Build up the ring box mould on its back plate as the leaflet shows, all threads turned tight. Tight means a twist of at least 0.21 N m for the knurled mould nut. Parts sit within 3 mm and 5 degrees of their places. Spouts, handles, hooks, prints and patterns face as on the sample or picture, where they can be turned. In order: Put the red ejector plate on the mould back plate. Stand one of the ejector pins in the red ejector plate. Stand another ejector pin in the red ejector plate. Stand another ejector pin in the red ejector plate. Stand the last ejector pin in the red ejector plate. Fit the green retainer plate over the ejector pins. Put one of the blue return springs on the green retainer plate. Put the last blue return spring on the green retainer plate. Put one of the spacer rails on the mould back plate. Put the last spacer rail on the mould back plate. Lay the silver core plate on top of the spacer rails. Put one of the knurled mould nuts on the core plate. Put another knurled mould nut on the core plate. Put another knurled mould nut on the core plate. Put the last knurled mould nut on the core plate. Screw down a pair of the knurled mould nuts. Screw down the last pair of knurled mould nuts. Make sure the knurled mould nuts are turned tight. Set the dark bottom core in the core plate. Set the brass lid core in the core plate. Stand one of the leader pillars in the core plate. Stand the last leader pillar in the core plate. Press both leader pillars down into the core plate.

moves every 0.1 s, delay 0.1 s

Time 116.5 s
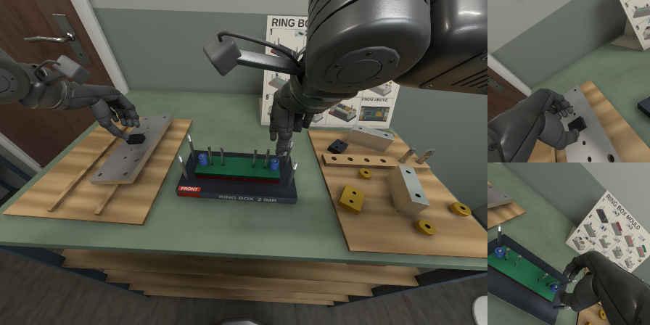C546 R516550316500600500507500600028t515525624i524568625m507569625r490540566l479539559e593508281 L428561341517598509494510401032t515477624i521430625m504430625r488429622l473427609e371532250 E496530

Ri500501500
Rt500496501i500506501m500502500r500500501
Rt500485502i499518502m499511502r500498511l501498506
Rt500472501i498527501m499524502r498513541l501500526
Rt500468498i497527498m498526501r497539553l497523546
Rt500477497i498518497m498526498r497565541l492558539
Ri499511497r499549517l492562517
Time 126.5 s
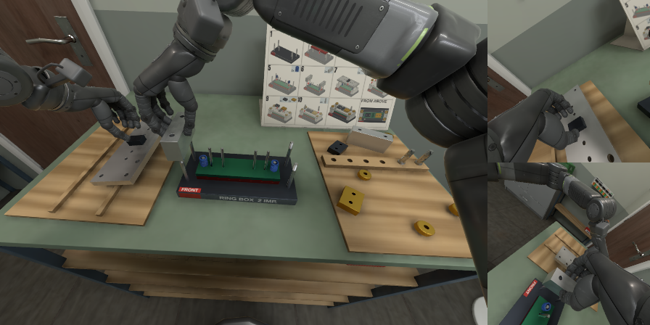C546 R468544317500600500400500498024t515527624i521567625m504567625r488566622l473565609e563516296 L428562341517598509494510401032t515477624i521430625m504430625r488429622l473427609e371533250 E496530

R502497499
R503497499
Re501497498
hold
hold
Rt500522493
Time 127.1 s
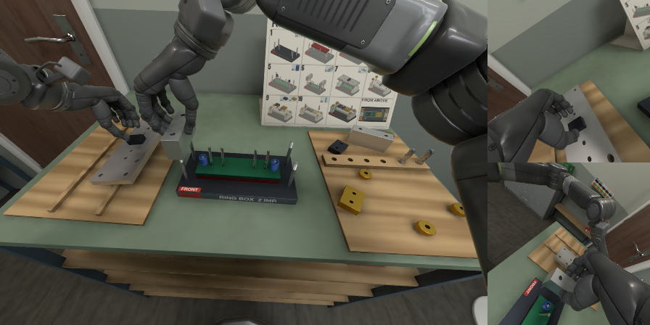C546 R468543316500600500400500498024t515527624i521567625m504567625r488566622l473565609e564514295 L428562341517598509494510401032t515477624i521430625m504430625r488429622l473427609e371532250 E496530

hold
R501499499501501500500
R500500498502503500500
R500500498503504501500
R501499498
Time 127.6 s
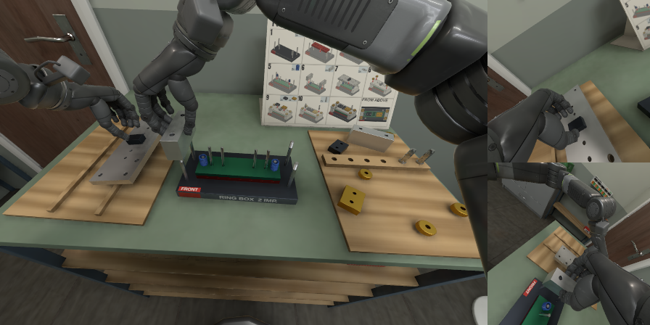C546 R468543316500600502400499501024t515527624i521567625m504567625r488566622l473565609e564513294 L428562341517598509494510401032t515477624i521430625m504430625r488429622l473427609e371533250 E496530

hold
hold
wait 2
R502498499501500499500
R502499499
R501500499
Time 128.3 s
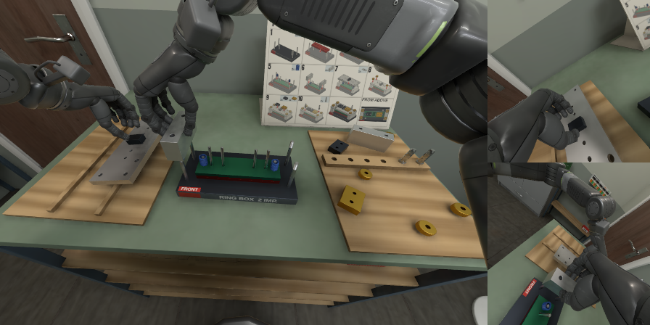C546 R468544316500600504400500502024t515527624i521567625m504567625r488566622l473565609e565513294 L428562341517598509494510401032t515477624i521430625m504430625r488429622l473427609e371533250 E496530

R501501499
R501502499
R501502499
R501501499
hold
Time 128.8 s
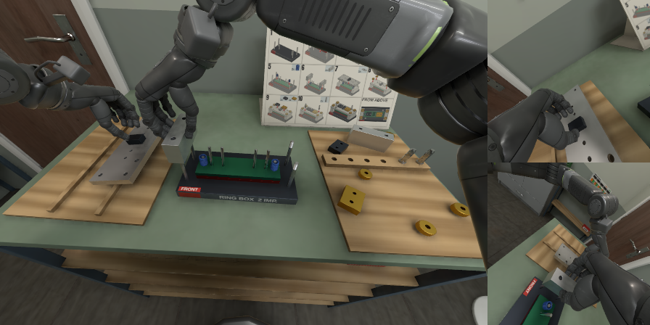C546 R468546316500600504400500502024t515527624i521567625m504567625r488566622l473565609e565514295 L428562341517598509494510401032t515477624i521430625m504430625r488429622l473427609e371533250 E496530

hold
hold
R501502499
R501506499t501522493r500496499
R501509499
R501508499
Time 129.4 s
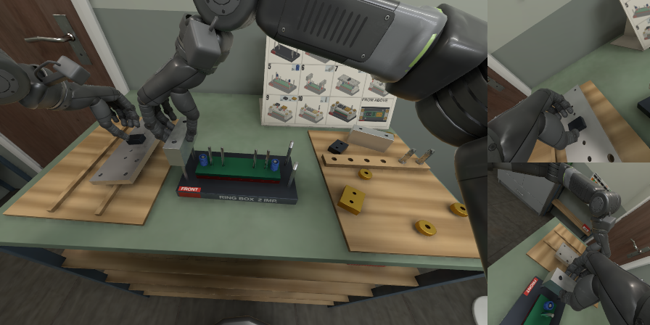C546 R468548317500600504400500502024t515527624i521567625m504567625r488566622l473565609e565515295 L428562341517598509494510401032t515477624i521430625m504430625r488429622l473427609e371533250 E496530

hold
R502502498500500500500
hold
hold
hold
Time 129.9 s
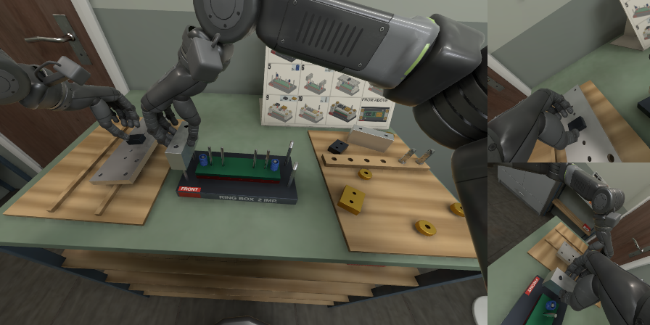C546 R468550316500600503400500502024t515527624i521567625m504567625r487566622l473565609e566516295 L428562341517598509494510401032t515477624i521430625m504430625r488429622l473427609e371533250 E496530

R502493497502500500500
R502491496504500501500
R502491496504500501500
hold
hold
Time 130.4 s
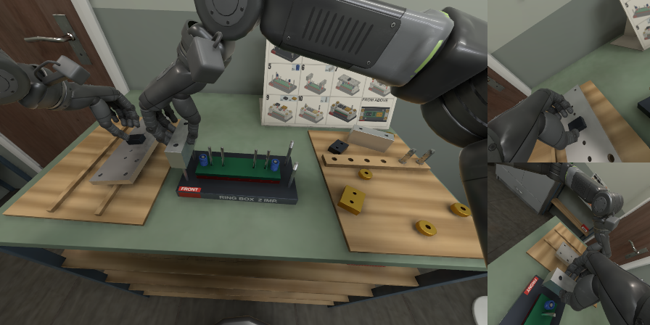C546 R468548316499600508400499502024t515527624i521567625m504567625r487566622l473565609e567515295 L428561341517598509494510401032t515477624i521430625m504430625r488429622l473427609e371533250 E496530

hold
R501501499
R501503499
R501503499
hold
hold
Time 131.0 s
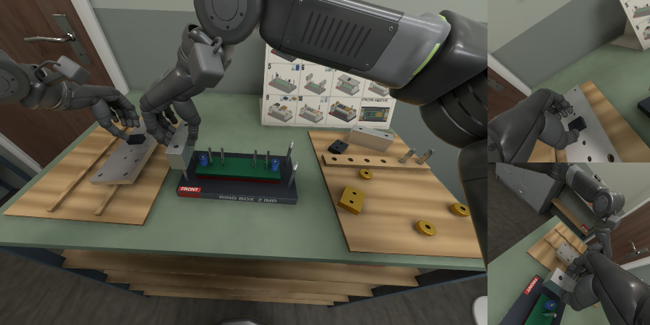C546 R468549316499600507400499502024t515527624i521567625m504567625r487566622l473565609e567515295 L428562341517598509494510401032t515477624i521430625m504430625r488429622l473427609e371533250 E496530

R501496500498500499500
R500494501496500499500
hold
R500496499498500500500
hold
